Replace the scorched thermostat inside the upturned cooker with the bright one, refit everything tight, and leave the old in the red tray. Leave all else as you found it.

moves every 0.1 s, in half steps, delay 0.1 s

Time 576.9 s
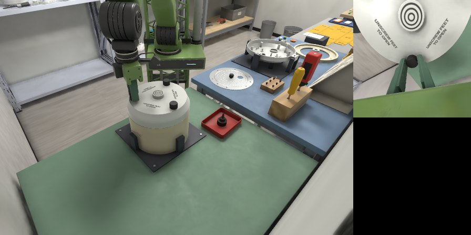C541 R466605391500600500543500410025e476466478

hold
R500500500500504500500
R500500500500514500500
R500500500500522500500
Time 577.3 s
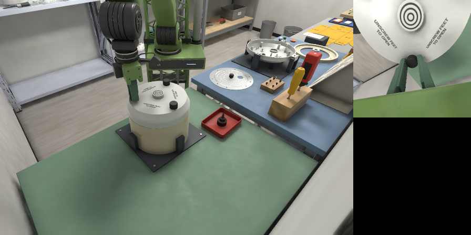C541 R466605391500600500540500409024e476466478

R500500500500526500500
R500500500500528500500
R500500500500526500500
R500500500500526500500
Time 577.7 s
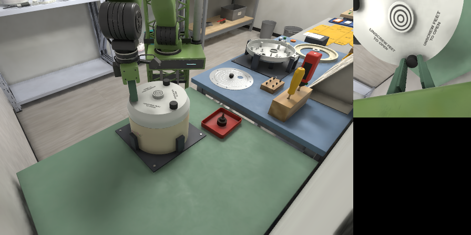C541 R466605391500600500522500402024e476466478

R500500500500528500500
R500500500500542500500
R500500500500564500500
R500500500500576500500
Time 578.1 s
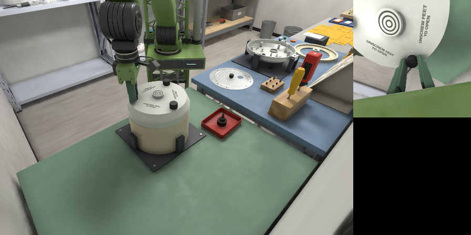C541 R466605391500600500493500400024e476466478

R500500500500580500500
R500500500500582500500
R500500500500582500500
R500500500500580500500
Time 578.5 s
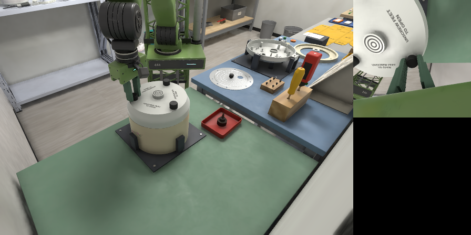C541 R466605391500600500437500423024e476466478

R500500502500580500500
R500500502500582500500
R500500502500582500500
R500500502500580500500
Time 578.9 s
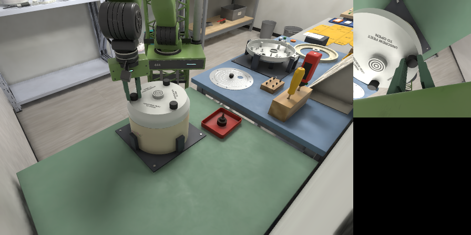C541 R466605391500600500404500473024e476466478

R500500502500580500500
R500500502502582500500
R500500502502584500500
R500500500500482500500
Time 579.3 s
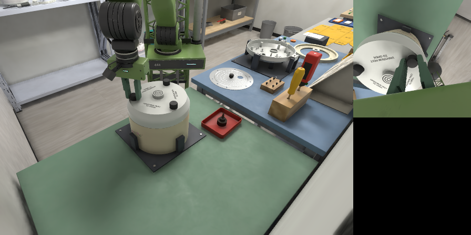C541 R466605391500600500406500533025e476466478

hold
hold
hold
hold
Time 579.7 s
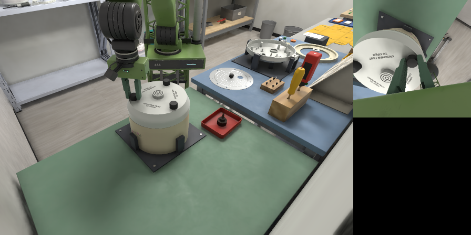C541 R466605391500600500402500519024e476466478

R500500498498534500500
R500500498498568500500
R500500500500582498500
R500500500500582498500
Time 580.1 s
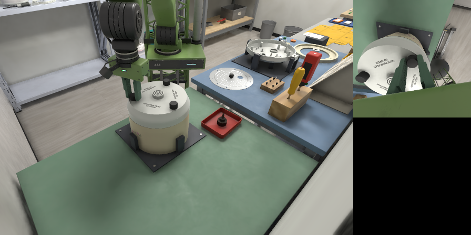C541 R466605391500600499413500549025e477466478

R500500500500580500500
R500500500500470500500
hold
hold
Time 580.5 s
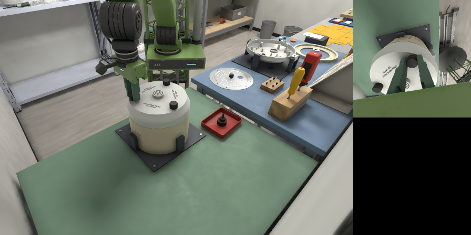C541 R466606391500600499426501567024e476466478

hold
hold
R500500500500532500500
R500500500498566500500
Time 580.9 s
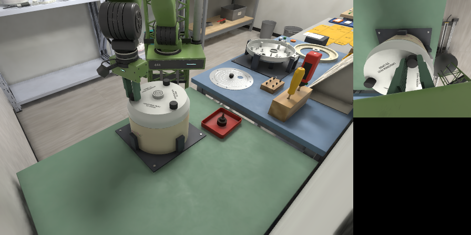C541 R466606391500600499420501560024e476466478

R500500500500500500500
hold
hold
hold
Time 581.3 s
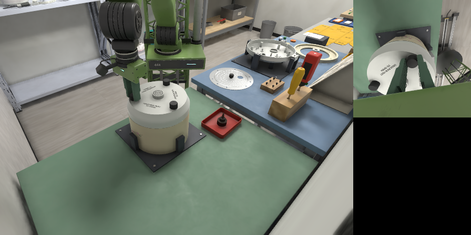C541 R466606391500600499425501566024e476466478

hold
R500500500500500500500
R500500500500522500500
R500500500500548500500
R500500500500562500500
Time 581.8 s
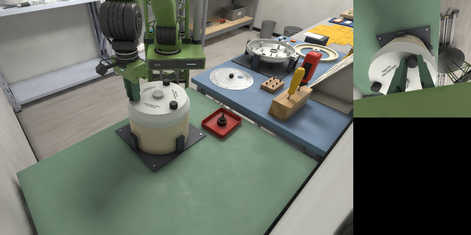C541 R466606391500600499432501573024e476466478

R500500500500564498500
R500500500500564498500
R500500500500564500500
R500500500500562500500
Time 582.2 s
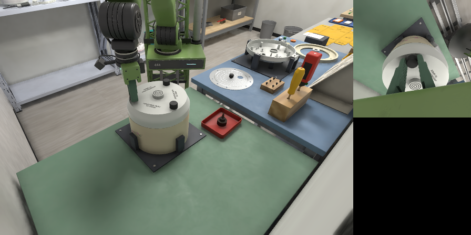C541 R466606391500600499472501596025e476466478

R500500500500562500500
R500500500500564500500
R500500500500564500500
R500500500500564498500
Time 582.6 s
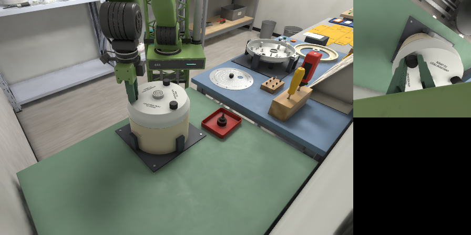C541 R466606391500600499517501599025e476466478

R500500500500562498500
R500500498500562500500
R500500498500560500500
R500500498500538500500
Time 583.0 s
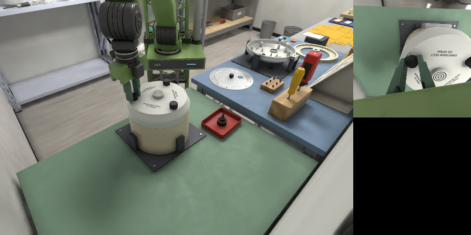C541 R466606391500600500559500581025e476466478

hold
hold
R500500498498500500511
hold
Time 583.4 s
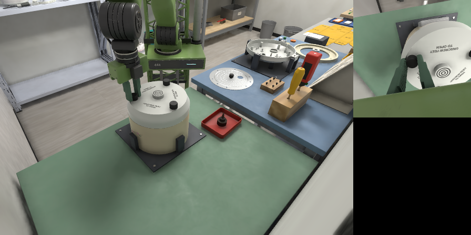C541 R466606391500600500567500574024e476466478

hold
R500500500500500500500
hold
hold
R500478500
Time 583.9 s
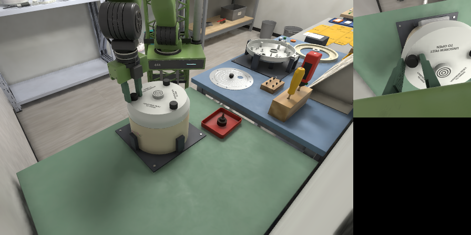C541 R466606391500600499567500574035e476466478

R500456502500498500500
R505436512500482500500
R512432521502464502500
R517444533502444502500
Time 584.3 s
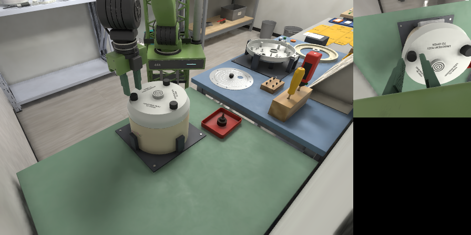C541 R466597392500600499563500578035e477463483

R522464540500428500500
R524476542500422500500
R526478544500420500500
R524482544502420500500
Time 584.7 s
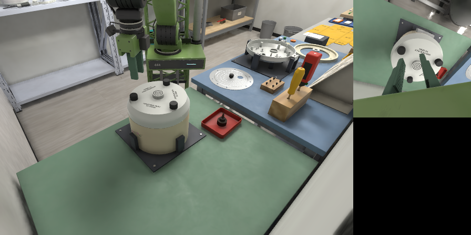C541 R471588400500600499518501598035e480457494

R524482544502420500500
R526480544500420500500
R524480544500420500500
R524480544502420500500
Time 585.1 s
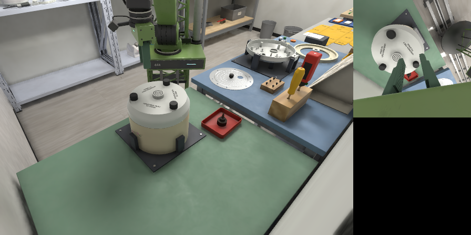C541 R476584410500600500458500591035e483452503

R524482542502420500500
R524480544500422500500
R524480542500424500500
R522484538502430500500
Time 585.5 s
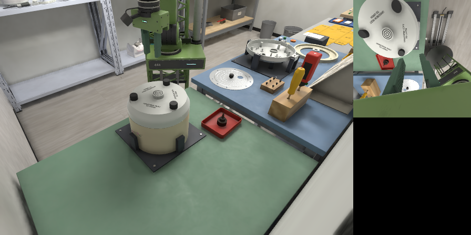C541 R481579419500600500414500551035e486448513

R517486533502440500500
R512488525500454500500
R510492517500468500500
R505498508500484500500
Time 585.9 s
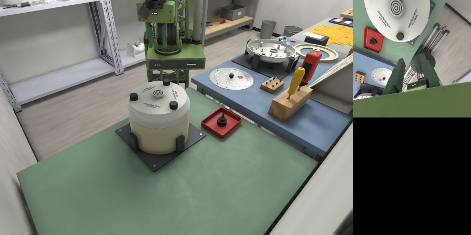C541 R485576427500600500400500508035e487446521

R502500502
hold
hold
hold
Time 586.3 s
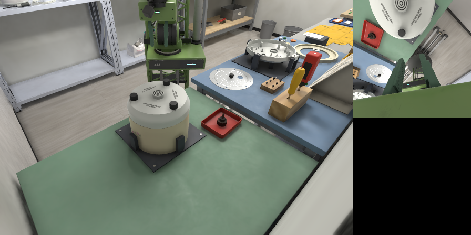C541 R486576428500600500400500500035e487445522

hold
hold
hold
hold
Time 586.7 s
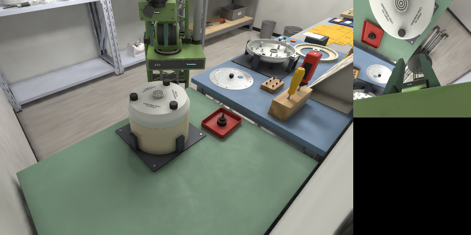C541 R486576428500600500400500500035e487445522

hold
hold
hold
hold
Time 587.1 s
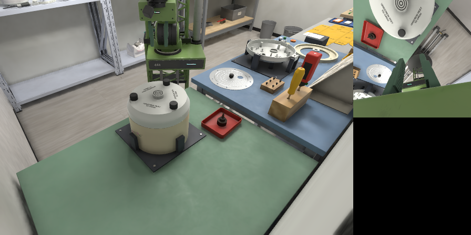C541 R486576428500600500400500501035e487445522

done
